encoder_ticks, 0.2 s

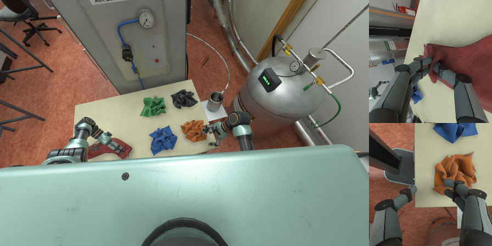R joints -15 5 113 30 -99 -10, 321 -155 892, -5 42 -90, 96 25 7, 55, tips 0 -36 145, 12 35 147, -12 36 147. L joints 19 28 34 50 -105 -158, 302 376 811, -48 -59 -65, 40 50 -76, 0, tips 0 11 145, 12 -6 147, -12 -5 147. Torso joints 857. Base. Head -4 66. Camera 112 -3 1595, 41 -3 -91, -7 -100 0
1872,2100,3338,2389,923,1934,55,0,-36,145,12,35,147,-12,36,147,2261,2361,2438,2614,849,248,0,0,11,145,12,-6,147,-12,-5,147,857,0,0,2048,2003,2798

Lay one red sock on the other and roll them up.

1872,2100,3339,2389,923,1934,55,0,-36,145,12,36,147,-12,35,147,2240,2365,2475,2629,840,265,0,0,9,142,12,-9,144,-12,-8,144,857,0,0,2048,2003,2798
